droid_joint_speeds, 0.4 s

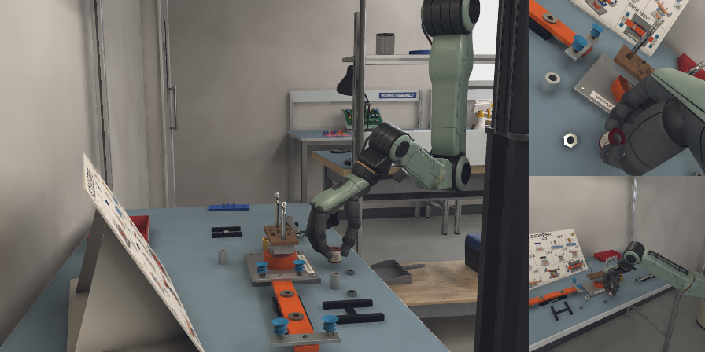R joints -54 -10 125 -24 -85 37, 371 281 42, 0 0 -100, 98 21 0, 19, tips 20 37 149, 30 73 150, 8 76 150, -14 52 68. Torso joints 716. Base. Camera 425 1383 389, 9 -98 -17, -100 -9 -1

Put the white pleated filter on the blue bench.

[0.00, -0.02, -0.06, 0.00, 0.07, 0.03, 0.81, 0.000, -0.023, 0.006, 0.002, 0.014, 0.003, 0.001, 0.016, 0.005, 0.000, -0.003, 0.000, 0.000, 0.000, 0.000, 0.000]
